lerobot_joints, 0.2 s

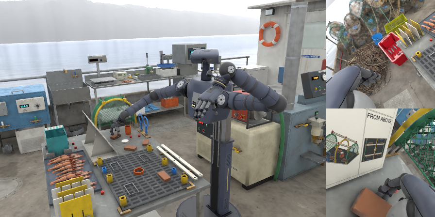R joints 43 67 -65 72 39 -56 85, 523 -614 22, 0 0 -100, 48 -88 0, 39, tips 15 20 124, 24 74 126, 7 74 126, -10 40 60, -21 40 54. L joints 15 98 23 108 97 -89 21, 418 445 479, 0 0 -100, -100 0 0, 96, tips 15 12 123, 21 -106 124, 4 -106 125, -13 -107 122, -28 -104 102. Torso joints 792. Base. Camera 1084 1243 829, -47 -83 -29, -87 50 -3
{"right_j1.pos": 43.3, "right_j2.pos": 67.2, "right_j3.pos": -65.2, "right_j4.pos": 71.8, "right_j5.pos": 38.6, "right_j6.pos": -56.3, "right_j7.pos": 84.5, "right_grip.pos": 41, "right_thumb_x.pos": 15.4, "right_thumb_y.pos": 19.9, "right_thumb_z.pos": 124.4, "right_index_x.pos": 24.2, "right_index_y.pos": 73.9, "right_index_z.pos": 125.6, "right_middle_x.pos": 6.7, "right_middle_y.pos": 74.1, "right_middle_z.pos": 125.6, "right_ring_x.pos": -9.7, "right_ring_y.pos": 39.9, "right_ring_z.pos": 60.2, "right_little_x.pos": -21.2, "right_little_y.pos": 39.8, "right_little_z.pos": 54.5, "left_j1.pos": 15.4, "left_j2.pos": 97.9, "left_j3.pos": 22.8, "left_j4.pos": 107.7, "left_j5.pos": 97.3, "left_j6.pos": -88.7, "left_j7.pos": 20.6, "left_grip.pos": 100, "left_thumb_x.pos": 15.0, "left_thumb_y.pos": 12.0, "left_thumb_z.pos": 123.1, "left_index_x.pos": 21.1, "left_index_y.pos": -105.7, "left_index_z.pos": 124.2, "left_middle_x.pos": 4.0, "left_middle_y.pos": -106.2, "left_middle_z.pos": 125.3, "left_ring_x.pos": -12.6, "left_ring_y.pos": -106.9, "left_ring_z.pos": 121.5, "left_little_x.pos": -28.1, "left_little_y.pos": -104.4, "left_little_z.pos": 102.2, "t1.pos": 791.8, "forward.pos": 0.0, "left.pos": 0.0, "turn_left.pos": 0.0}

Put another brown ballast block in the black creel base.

{"right_j1.pos": 43.3, "right_j2.pos": 67.3, "right_j3.pos": -65.2, "right_j4.pos": 71.9, "right_j5.pos": 38.6, "right_j6.pos": -56.4, "right_j7.pos": 84.5, "right_grip.pos": 26, "right_thumb_x.pos": 18.0, "right_thumb_y.pos": 48.0, "right_thumb_z.pos": 116.3, "right_index_x.pos": 22.6, "right_index_y.pos": 58.7, "right_index_z.pos": 122.4, "right_middle_x.pos": 6.0, "right_middle_y.pos": 58.9, "right_middle_z.pos": 121.2, "right_ring_x.pos": -9.7, "right_ring_y.pos": 40.9, "right_ring_z.pos": 56.8, "right_little_x.pos": -21.2, "right_little_y.pos": 40.8, "right_little_z.pos": 52.1, "left_j1.pos": 15.5, "left_j2.pos": 97.8, "left_j3.pos": 22.8, "left_j4.pos": 107.7, "left_j5.pos": 97.3, "left_j6.pos": -88.8, "left_j7.pos": 20.5, "left_grip.pos": 100, "left_thumb_x.pos": 15.0, "left_thumb_y.pos": 12.0, "left_thumb_z.pos": 123.1, "left_index_x.pos": 21.1, "left_index_y.pos": -105.6, "left_index_z.pos": 124.2, "left_middle_x.pos": 4.0, "left_middle_y.pos": -106.2, "left_middle_z.pos": 125.3, "left_ring_x.pos": -12.6, "left_ring_y.pos": -106.9, "left_ring_z.pos": 121.5, "left_little_x.pos": -28.1, "left_little_y.pos": -104.4, "left_little_z.pos": 102.2, "t1.pos": 791.8, "forward.pos": 0.2, "left.pos": 0.0, "turn_left.pos": 0.0}
